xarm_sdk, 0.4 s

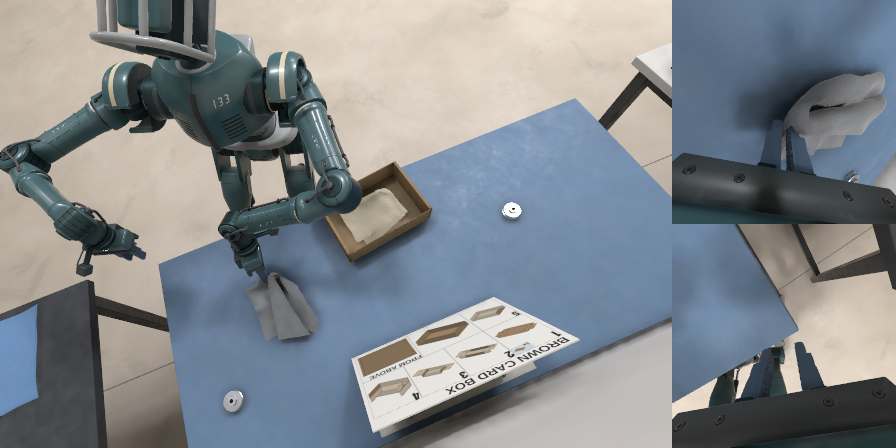R 431 -231 932, 0 0 -100, 9 -100 0, 28. L 451 105 809, 38 18 -91, 82 39 42, 8. Base. Camera 724 438 1776, -41 -12 -90, -5 99 -11
right.set_servo_cartesian([430.9, -230.8, 931.6, -179.9, -0.2, 5.2])
right.set_gripper_position(218)
left.set_servo_cartesian([450.8, 105.4, 809.2, 155.2, 0.2, 115.6])
left.set_gripper_position(58)
base.move(0.0, 0.0, 0.0)

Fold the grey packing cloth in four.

left.set_servo_cartesian([450.9, 105.5, 809.2, 155.3, 0.1, 115.5])
left.set_gripper_position(344)
base.move(0.0, 0.1, 0.0)
